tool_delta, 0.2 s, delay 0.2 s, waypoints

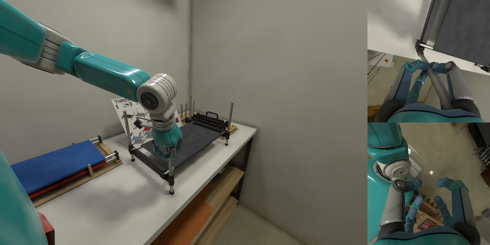R 117 -271 -416, 14 98 -14, -68 -1 -73, 40, tips 0 -27 123, 27 0 123, 0 27 123, -27 0 123. L -41 262 365, 7 95 29, -42 -24 88, 6, tips 0 11 122, 11 0 121, 0 -8 121, -7 0 121. Base. Head 43 23. Camera 437, 0 39 92, 100 0 0

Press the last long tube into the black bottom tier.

R499497499500500500501i500500500m500500500r500500500 L503498509501500500494t500485490i480500484m500518485r519500484 B500500500 E499500
